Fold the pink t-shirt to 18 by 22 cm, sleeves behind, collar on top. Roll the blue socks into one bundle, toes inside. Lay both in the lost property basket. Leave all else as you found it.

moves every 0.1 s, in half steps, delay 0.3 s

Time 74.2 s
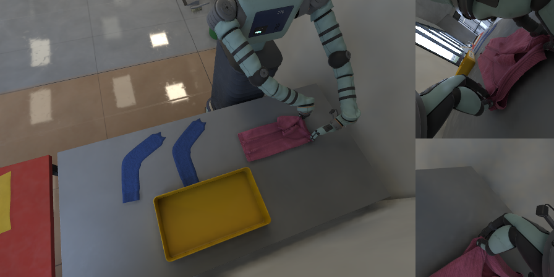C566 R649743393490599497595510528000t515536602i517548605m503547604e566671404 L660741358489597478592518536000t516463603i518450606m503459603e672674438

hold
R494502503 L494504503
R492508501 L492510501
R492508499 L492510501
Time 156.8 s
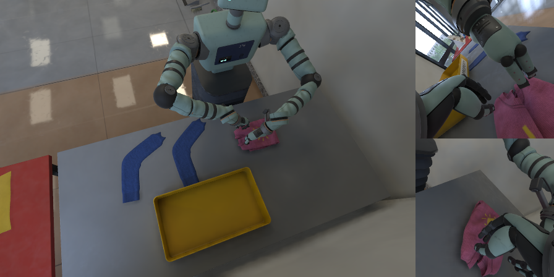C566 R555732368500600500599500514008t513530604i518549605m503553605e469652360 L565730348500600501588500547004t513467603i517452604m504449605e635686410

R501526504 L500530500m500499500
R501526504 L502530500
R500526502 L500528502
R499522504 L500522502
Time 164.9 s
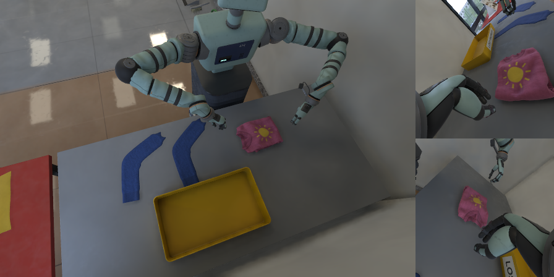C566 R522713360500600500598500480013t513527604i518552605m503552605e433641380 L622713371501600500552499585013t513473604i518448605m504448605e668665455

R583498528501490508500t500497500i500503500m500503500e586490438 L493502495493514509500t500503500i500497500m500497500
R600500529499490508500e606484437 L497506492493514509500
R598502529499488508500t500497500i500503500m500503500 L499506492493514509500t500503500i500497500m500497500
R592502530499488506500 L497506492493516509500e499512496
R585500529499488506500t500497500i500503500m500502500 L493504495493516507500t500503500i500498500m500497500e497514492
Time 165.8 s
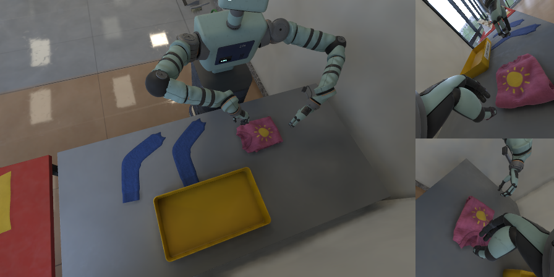C566 R554714369490599499599510494022t513522604i518557605m503556605e471638362 L620716368490599494567512574022t513478604i518444605m503443605e668671454

R568508522499488506500 L495510495493516507500m500498500
R564508520499488506500i500502500 L493508495493516509500t500503500i500498500m500497500
R560508521499488506500t500498500i500502500m500502500 L493510495493514509500
R556508520499488506500t500497500i500503500m500502500 L493510495493514507500t500503500i500497500m500497500
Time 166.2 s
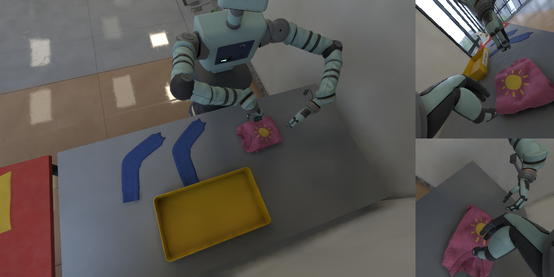C566 R571716374483599497599517502027t512519605i518559605m503560605e491639362 L619718367482598490574520565027t513480604i518441605m503441605e667677453

R553510518499490506500m500502500 L493512497493516507500
R549512517499490506500t500497500i500502500m500502500 L493512497493516507500t500503500i500497500m500497500
R545512515499488506500i500502500m500502500 L493512497493514509500
R541512516499488506500t500497500i500502500m500503500 L493512497493514509500t500503500i500498500m500497500
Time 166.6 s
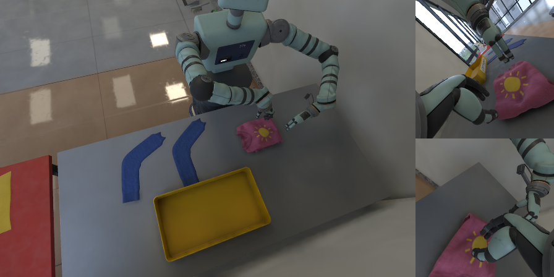C566 R583719378479598495597522510031t512518604i518561605m503561605e503642363 L618721365476596488579527556031t513483604i518439605m503439605e665682452

R535512515499490508500i500502500 L494514499495516507500
R530512514497490509500t501498500i500502500m500502500 L496514499495516507500t500503500i500497500m500498500
R528512510497488507500t501498500i500502500m500502500 L496514499493516507500
R524514509499488506500i500502500 L494514499493514507500m500499500
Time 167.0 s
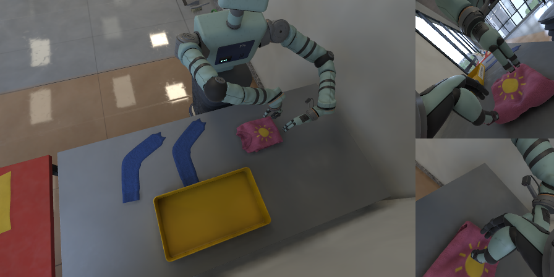C566 R595722381472596493594529519037t512514604i518564605m503564605e518649368 L616725364467593487583536543038t512486604i518436605m503435605e662690449

R520516509499494504500 L494514499497508505500
R518518509498498502500 L494516501
R517522507498500502500 L494516501
R515526506498500502500 L494518501
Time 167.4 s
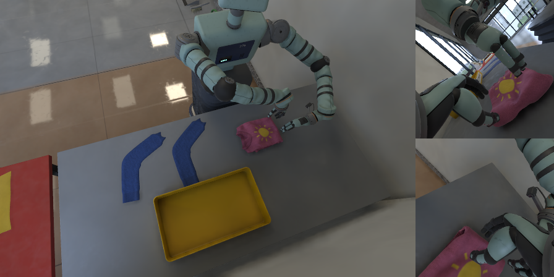C566 R601726383467594490590534526041t513513604i518566605m503567605e526654372 L616728364460591487585542532042t512488604i518433605m503434605e660694446

R513528506498500502500 L494520501
R509528507498500502500 L494522501
R507526505498500502500e519520515 L496522501
R503526504498500502500e516518514 L496520501
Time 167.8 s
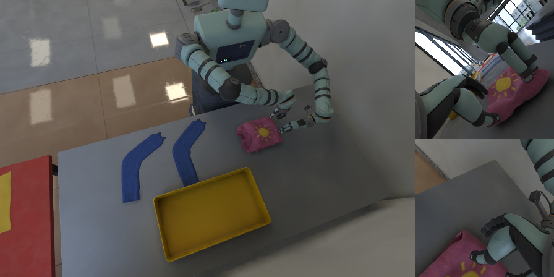C566 R605732385465593489589537526042t513512604i518567605m503567605e532659376 L615733363460591487585542532042t512488604i518433605m503433605e658697446

R498524502 L492518501
R496520501 L492518499
R492520499 L492518499
R490516498 L492516499
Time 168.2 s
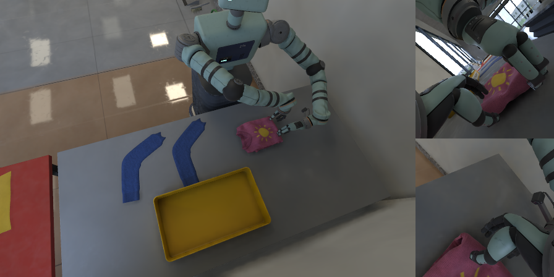C566 R607738385463592488588539526042t513512604i518567605m503567605e535663378 L614738363460591487585542532042t512488604i518433605m503433605e657700446

R492508499 L494508501
hold
L498498502
hold
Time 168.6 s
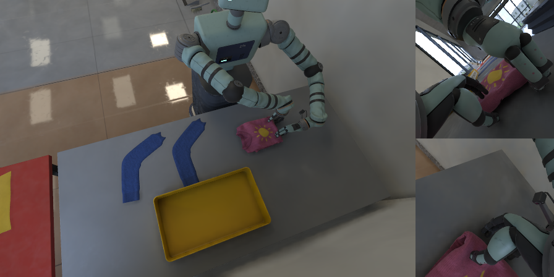C566 R606743385463592488588539526042t513512604i518567605m503567605e534665378 L613743363460591487585542532042t512488604i518433605m503433605e655702445

hold
Lt501500500
hold
R496498499
hold
Lt501501501
hold
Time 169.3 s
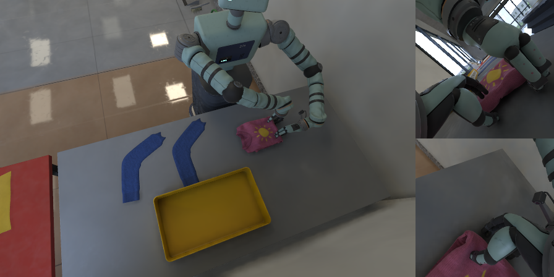C566 R605743385463592488588539526042t513512604i518567605m503567605e534666377 L613743363460591487585542532042t512488604i518433605m503433605e655702445

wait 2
R496496501t500501500i500499500m500499500 L494498501t500498500i500501500m500501500
R492498499t500502500i500497500m500497500 L492498499498500502500t500494499i500504500m500502500
R492498499t500505500m500498500 L492500499499500504500t501488498i500507499m500504499
R492498499t500502500i500498500m500498500 L492500499t501489498i500507499m500504499
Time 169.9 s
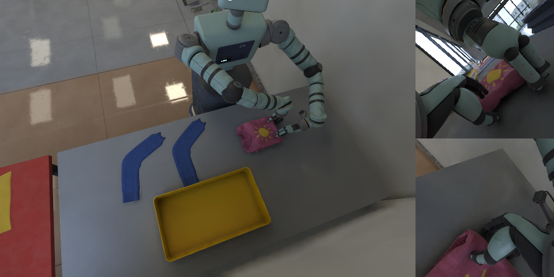C566 R605743384463592488588539526042t513512604i518567605m503567605e534666377 L613743363460591487585542532041t513487605i518433605m503433605e655702445

R492498499t500502500i500498500 L492498499498500502500t501487497i500509499m500506499
R492498499t500507499i500495499m500497499 L492496499498500502500t500492499
R492498499t500504500i500495500m500495500 L494498499498500502500t500491498i500507499m500506499
R492498499t500501500i500499500m500499500 L494498501t500492498i500506499m500505499
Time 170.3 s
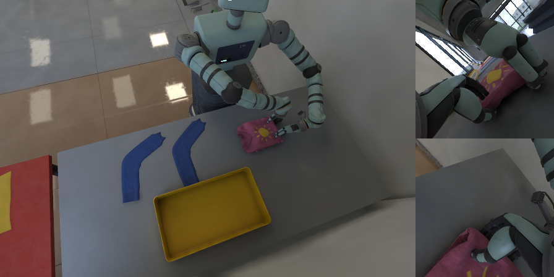C566 R604744384463592488588539526036t513515604i518564605m503564605e533665376 L611743362458590486584544532023t514476603i518441604m503438604e654703445

Rt500505500i500497500m500497500 L494498501t500493498i500506499m500505500
R494498501t501512498i500492499m500496499 L494498499t500494499i500505499m500504500
R492498501t501515496i500490497m500494498 L494498499i499505499m500504500e497496492
R492498501t501513497i500490498m500494499 L494498501500500502500t501495499i499506499m500504500e499498494
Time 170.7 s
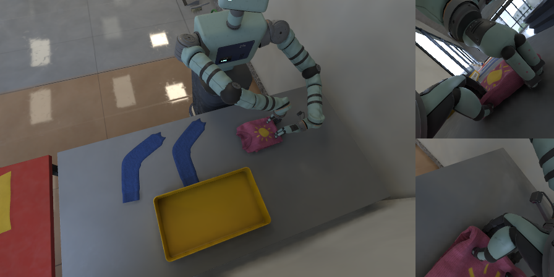C566 R603744383463592488588539526029t513519604i518560605m503561605e532665376 L611744362457589486583546531009t514467601i518447604m503444604e654704445

R494498501t500509497i499493498m500495499 L494500503t501494498m500504499e497502496
R496500499m500496500 L496500501t501493498i500507498m500504499
Rt500506498i500495499m500496499 L496498501498500500500i500507498m500504499
R496498501i500495499
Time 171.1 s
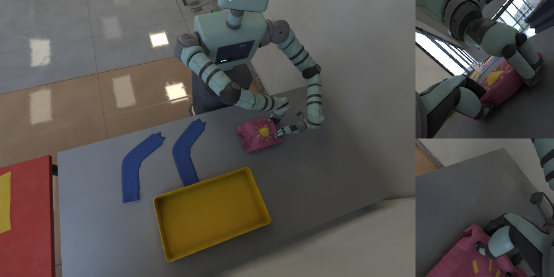C566 R602744383463592488588539526008t514532602i518551603m503555604e531665375 L610744362456589486583546531005t513466602i517449604m503447604e654704444

Rt501507498i500494499m500497500 Lt501492497i500508497m500504499
hold
Rt501508498m500497500
Rt501509497i500493498m500497499 Li499508498
Rm500496499
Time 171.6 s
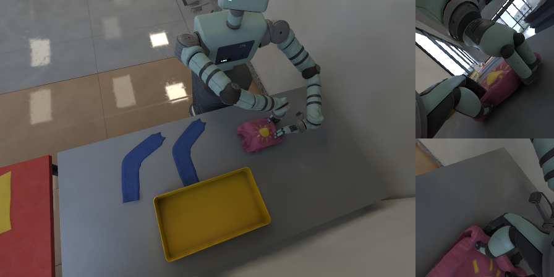C566 R602744383463592488588539526006t514532602i517550604m503551604e531665375 L610744362456588485583547531004t513466602i518449604m503449604e654704444

Ri500492498
R496494501500500498500t501510497 L496494501501500496500t501491497i500509497m501504499
R494490501501500496500 L494490501503500493500
R492486501501500494500i499492497m501496499 L494484499503500491500
R492480501501500494500t500511496 L492480499503500491500m500504499
R490472500503500495500i499491497 L490472500503500491500
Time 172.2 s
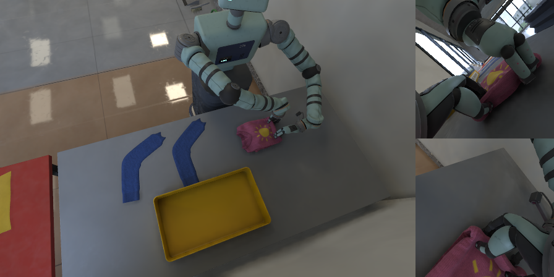C566 R602743383464593488589538526005t514532603i518549605m503550604e530665374 L609744362458590486584544531004t513466602i517449605m504449605e654703444

R488468500503500495500 L488466498503500491500t501490496
R488462498501500496500 L485462496503500491500i499509497m500505498
R485458496501500496500t501512496 L486458498503500493500
R483454497501500496500m500496499 L486452498501500494500
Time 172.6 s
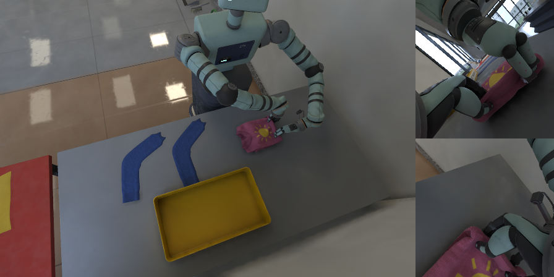C566 R600738383468594490590534527004t514532603i517549605m504549604e526661371 L608739361464592488587538533004t514466603i518450605m504450605e656699443

R484450498501500494500e478466489 L483450497501500492500
R481446497501500496500i500491497 L481446495503500491500i500509497
R479444495503500495500t501513495m500495498 L481442495503500493500t501489496
R479440495503500495500i500490496 L481438495503500493500
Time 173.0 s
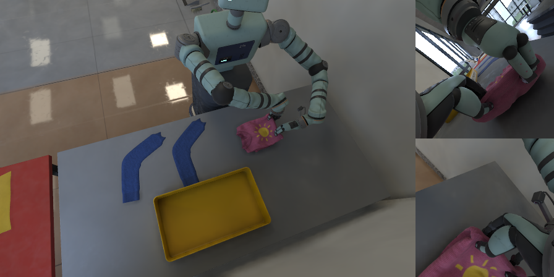C566 R598729382472595490592530527004t514532603i517549605m504549605e521654368 L605729360469595489589533533004t513466603i517450605m504450605e658693440

R481442497501500496500 L481440495503500491500
R488462500 L486462498i500509497
hold
L498496502
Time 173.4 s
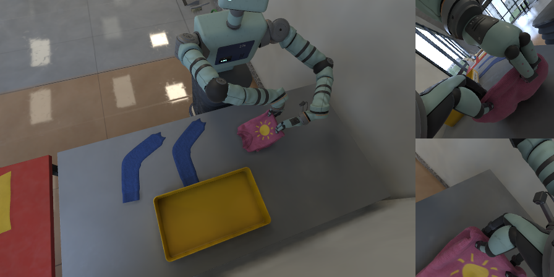C566 R594718381475596492592526527004t514532603i518549605m504549605e516648366 L602718359474596491590527534004t513467603i517450605m504450605e659686437

hold
hold
hold
L496496501
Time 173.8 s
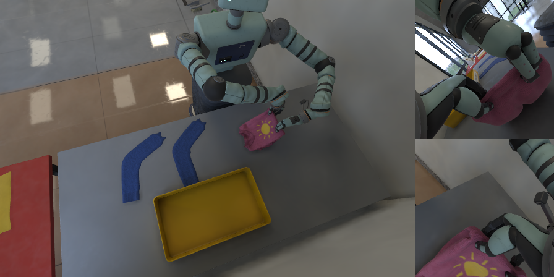C566 R594716381475597492593526527004t514532603i518548605m504549605e514646366 L601716359475597492590526534004t514467603i518450605m504450605e659683436

L496498499
hold
hold
hold
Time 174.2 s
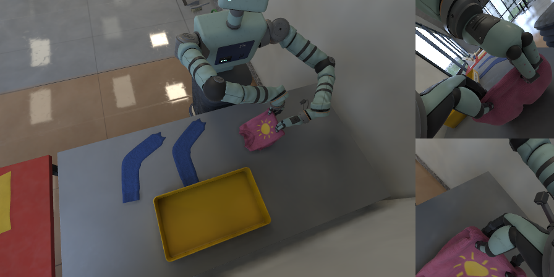C566 R593716381475597492593526527004t514532603i518548605m504549605e514646366 L601716358475597492590526534004t514467603i518450605m504450605e659683436

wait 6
R511506506500500502500 L511506506498500502500
R524516510499500504500 L524516512497500507500
R530522512497500505500 L530522514497500507500e505514519
R530524512497500505500 L530524512497500507500
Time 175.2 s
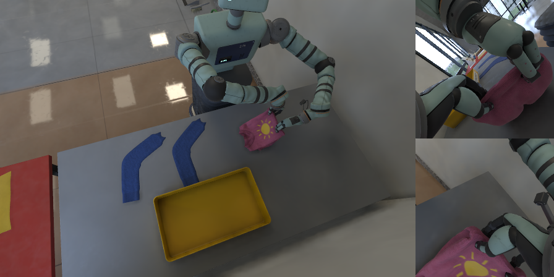C566 R594716381475596492592527527004t514532603i518548605m504549605e515647367 L602717359475596491590527534004t514467603i518450605m504450605e659684436

R526524512499500504500 L526524510499500506500
R522524511499500504500 L524524510499500506500
R520524509497500505500 L522524509497500507500
R520526509497500505500 L520526509497500507500
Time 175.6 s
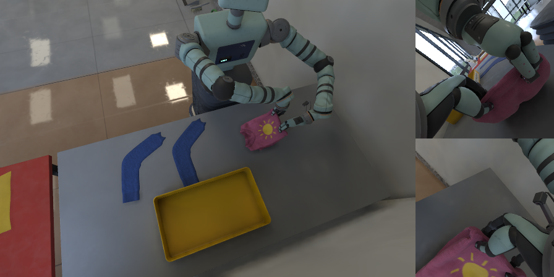C566 R601722383470595491591531527004t514532603i518548605m504549605e524651371 L609722361469595490589532533004t514467603i518450605m504450605e660688441

R518528509499500504500 L518528509497500507500i500510497
R516528510498500502500 L517528507499500506500
R515528508498500502500 L515530508499500504500
R515530506499500504500 L513530506497500505500m500505498
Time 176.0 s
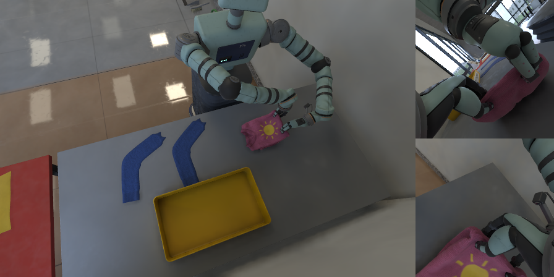C566 R606729385466594489590535526004t514532603i518548605m504549605e531656375 L614729363464592488587538532004t514467603i518450605m504450605e660693445

R513532506499500504500 L513532506499500504500t501488495
R513532508496500503500 L513534506499500504500
R511534506496500503500 L511534506499500504500
R507532505498500502500e516542522 L509532507499500504500e484532498
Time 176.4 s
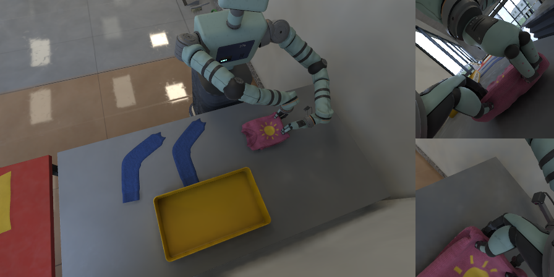C566 R610736386463592489589538526004t514532603i518548605m504549605e536663380 L617736364460591487585542532004t514467603i518451605m503450605e658697446

R503518504 L503518504
R498504502
hold
hold
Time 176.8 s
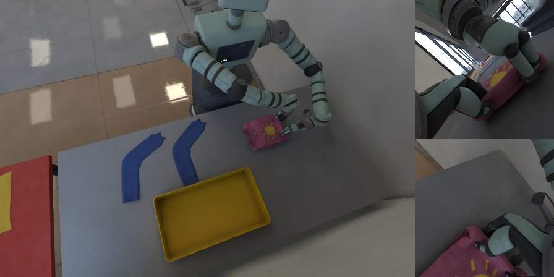C566 R612743387462591488588540526004t514532603i518548605m504549605e539670384 L619743365457589486584545531003t514467603i518450605m503450605e655703447

hold
hold
L500498500
hold
hold
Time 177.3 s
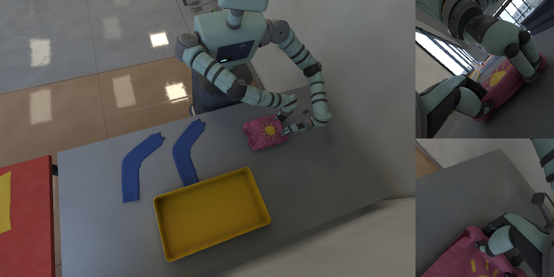C566 R612743387462592487588540526004t514532603i518548605m504549605e539670384 L619743365457589486584545531003t514467603i518450605m503450605e655703447

L498496502
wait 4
R500496502500500498500
R502496502501500496500t500510497i499493498m500497499 L500496502500500498500t500491497i499508497m500504499
R503498504501500496500t499501499i499500499m500502499 L503496504501500496500t499500500i499501499m500499500
R501498504501500496500t499496500i499503500m500503500 L503496504501500494500t499506501i499498500m500498500
